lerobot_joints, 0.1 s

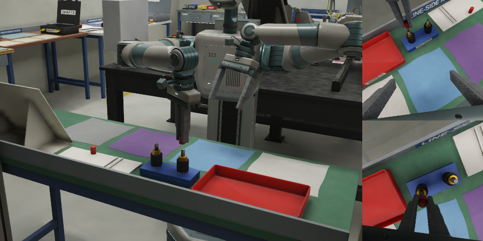R joints 97 9 -87 68 -85 97 -81, 696 -3 153, 0 0 -100, -64 -77 1, 20. L joints 115 39 -90 137 -91 76 -111, 482 87 226, 38 -24 -89, -53 -85 0, 128. Torso joints 623. Base. Camera 1837 371 645, -89 -30 -34, -32 95 1
{"right_j1.pos": 97.3, "right_j2.pos": 9.0, "right_j3.pos": -87.0, "right_j4.pos": 68.0, "right_j5.pos": -84.9, "right_j6.pos": 96.7, "right_j7.pos": -80.5, "right_grip.pos": 15, "left_j1.pos": 114.5, "left_j2.pos": 39.5, "left_j3.pos": -90.1, "left_j4.pos": 137.3, "left_j5.pos": -91.0, "left_j6.pos": 76.0, "left_j7.pos": -110.9, "left_grip.pos": 100, "t1.pos": 622.8, "forward.pos": 0.0, "left.pos": 0.0, "turn_left.pos": 0.0}

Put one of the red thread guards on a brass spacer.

{"right_j1.pos": 96.6, "right_j2.pos": 8.6, "right_j3.pos": -87.3, "right_j4.pos": 68.1, "right_j5.pos": -85.4, "right_j6.pos": 95.9, "right_j7.pos": -80.2, "right_grip.pos": 0, "left_j1.pos": 114.5, "left_j2.pos": 39.5, "left_j3.pos": -90.0, "left_j4.pos": 137.3, "left_j5.pos": -91.0, "left_j6.pos": 76.0, "left_j7.pos": -111.0, "left_grip.pos": 100, "t1.pos": 622.8, "forward.pos": 0.0, "left.pos": 0.0, "turn_left.pos": 0.0}
